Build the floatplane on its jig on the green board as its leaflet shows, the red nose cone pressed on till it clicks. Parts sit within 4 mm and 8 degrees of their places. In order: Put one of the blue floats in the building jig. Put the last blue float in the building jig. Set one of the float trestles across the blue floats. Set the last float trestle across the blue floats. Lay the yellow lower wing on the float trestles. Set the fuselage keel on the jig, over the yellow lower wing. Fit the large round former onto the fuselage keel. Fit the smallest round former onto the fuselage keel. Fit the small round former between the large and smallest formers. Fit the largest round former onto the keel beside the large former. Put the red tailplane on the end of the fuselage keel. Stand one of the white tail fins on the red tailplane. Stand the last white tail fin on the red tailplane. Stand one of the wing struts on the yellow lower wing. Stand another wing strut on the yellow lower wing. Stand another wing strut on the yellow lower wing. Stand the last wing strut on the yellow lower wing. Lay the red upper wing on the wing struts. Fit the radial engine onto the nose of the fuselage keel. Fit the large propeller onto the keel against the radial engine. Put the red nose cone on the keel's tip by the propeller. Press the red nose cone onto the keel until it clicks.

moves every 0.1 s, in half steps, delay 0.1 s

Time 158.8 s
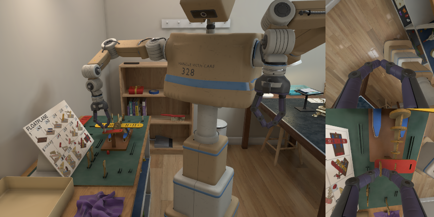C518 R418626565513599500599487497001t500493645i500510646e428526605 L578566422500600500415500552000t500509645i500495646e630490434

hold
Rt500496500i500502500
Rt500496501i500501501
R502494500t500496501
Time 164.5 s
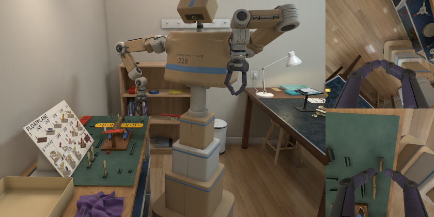C518 R460648675500600500600500498019t500482646i500517646e429533696 L580566514500600500414500551000t500509645i500495646e631489527

R504514503
hold
R502498500
hold
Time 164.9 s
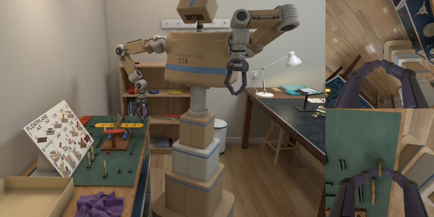C518 R461652675501600500600499498019t500482646i500517646e429537694 L580566514500600500414500551000t500509645i500495646e631490527

Rt500505500i500496500
hold
Rt500505500i500496500
Rt500505500i500495500
Rt500505500
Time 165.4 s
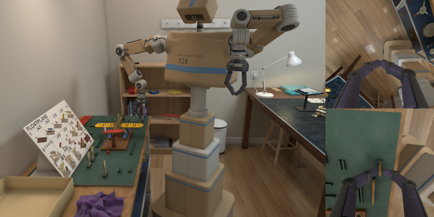C518 R461652675501600500600499498010t500487646i500514646e429537694 L580566514500600500414500551000t500509645i500495646e631490527

Rt500505500i500495500
Rt500505500i500495500
Rt500501500i500499500
Rt500511494i500483491
